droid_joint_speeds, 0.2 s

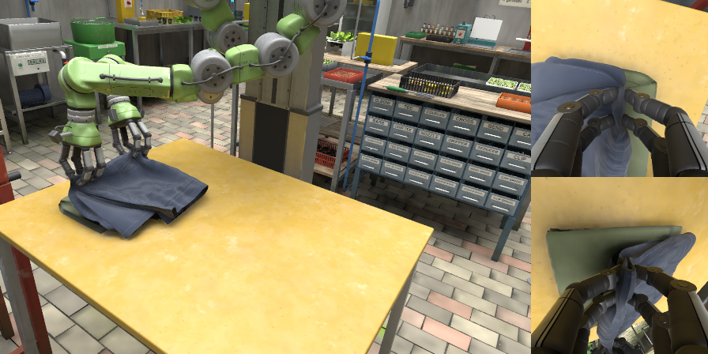R joints 27 -33 43 98 155 146 2, 366 -197 93, 15 50 -85, -30 85 44, 3, tips 19 2 145, 18 21 146, -18 10 148, -18 -7 147. L joints -41 37 26 31 139 107 -73, 555 -167 96, 15 4 -99, 19 -98 -1, 3, tips 18 11 145, 18 -8 146, -18 -12 144, -18 8 145. Torso joints 755. Base. Camera 1065 691 593, -76 -47 -45, -56 83 7

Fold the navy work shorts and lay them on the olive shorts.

[0.16, 0.16, -0.02, -0.30, -0.03, 0.09, -0.22, 1.00, 0.000, 0.000, 0.000, 0.000, 0.000, 0.000, 0.000, 0.000, 0.000, 0.000, 0.000, 0.000, -0.08, 0.31, -0.38, -0.17, 0.09, -0.33, 0.26, 1.00, 0.000, 0.000, 0.000, 0.000, 0.000, 0.000, 0.000, 0.000, 0.000, 0.000, 0.000, 0.000, 0.000, 0.000, 0.000, 0.00]
